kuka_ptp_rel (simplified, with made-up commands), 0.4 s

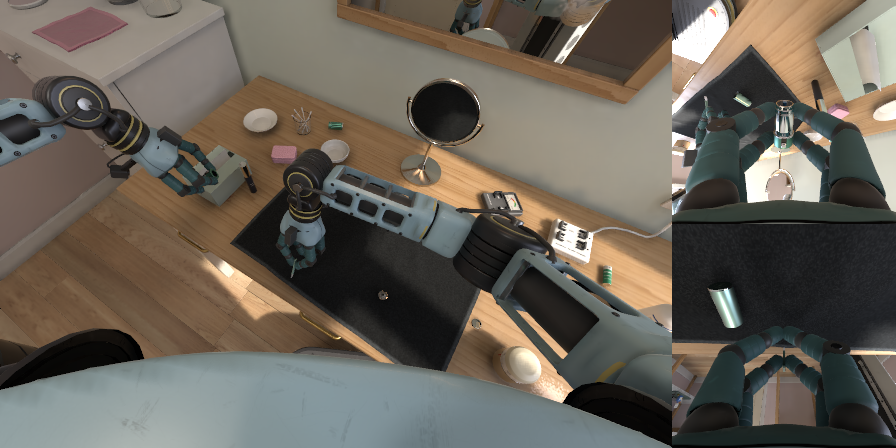R joints 53 -1 -76 78 -111 92 8, 345 110 56, -28 13 -95, -42 -91 0, 0, tips 19 -7 131, 19 6 130, -19 8 131, -19 -8 131. L joints 84 84 -92 110 -76 64 47, 451 314 174, 18 -39 -90, 90 43 -1, 14, tips 19 15 130, 19 -15 130, -19 -17 130, -19 16 130. Torso joints 684. Base. Head 6 60. Camera 119 9 617, 49 5 -87, 10 -100 0

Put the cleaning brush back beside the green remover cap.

R: PTP_REL {A1 -1.29, A2 -0.41, A3 0.67, A4 -0.98, A5 -1.49, A6 0.00, A7 -0.97}
L: PTP_REL {A1 -0.07, A2 -0.04, A3 -0.07, A4 -0.05, A5 -0.03, A6 -0.12, A7 -0.04}
L: GRIP(0.1)
